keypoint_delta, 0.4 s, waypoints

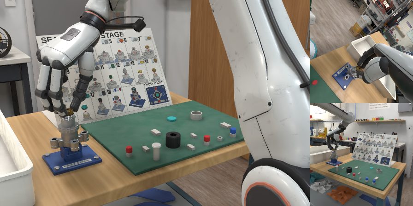R -205 263 749, -13 99 4, -63 -5 -78, 18, tips 21 48 175, 33 88 177, 9 87 176, -14 58 85, -30 57 77. Base. Camera 406, 0 32 95, 100 0 0

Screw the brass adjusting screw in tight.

R497500492503499493510501532t503520494i498489497m499492497r499502494l500501496 B500500500
